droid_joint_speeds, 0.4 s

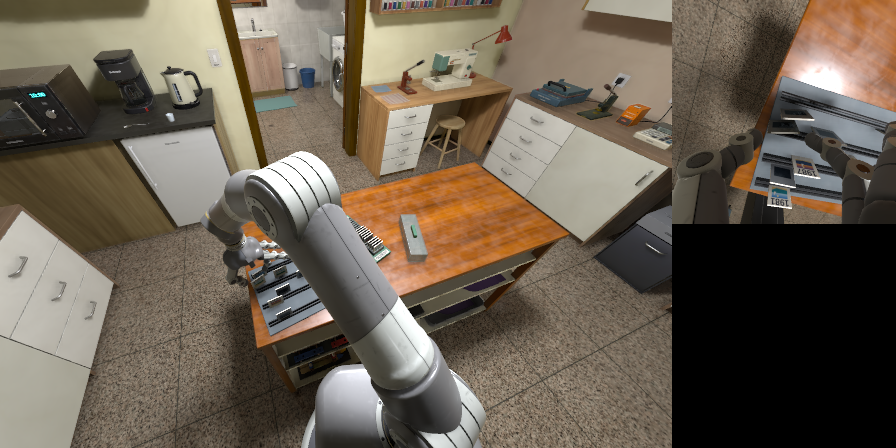R joints -41 42 4 93 -22 54 86, 500 399 89, 4 -5 -100, 62 -78 6, 57, tips 0 -41 176, 30 125 156, 0 39 178, -30 125 156. Torso joints 763. Camera 20 151 832, 68 -5 -73, -7 -100 0

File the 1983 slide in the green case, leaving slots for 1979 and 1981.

[0.00, 0.02, 0.00, 0.00, 0.00, -0.02, 0.01, 0.62, 0.000, 0.000, 0.000, 0.000, 0.000, 0.000, 0.000, 0.000, 0.000, 0.000, 0.000, 0.000, 0.000]
